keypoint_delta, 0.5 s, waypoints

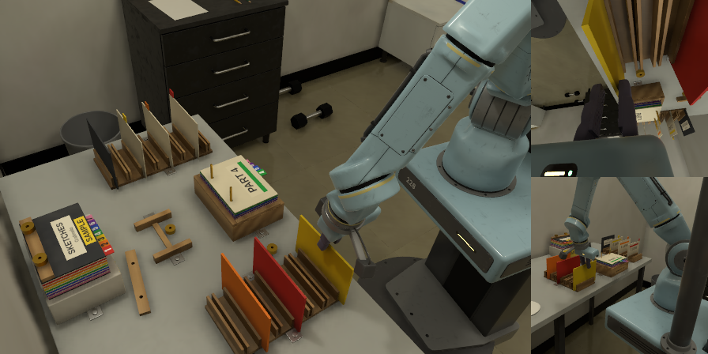R 135 633 528, -14 97 20, -83 0 -55, 19. Base. Camera 1507, 3 67 74, 100 -5 0

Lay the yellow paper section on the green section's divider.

R501502501484500489516500511 B500500500
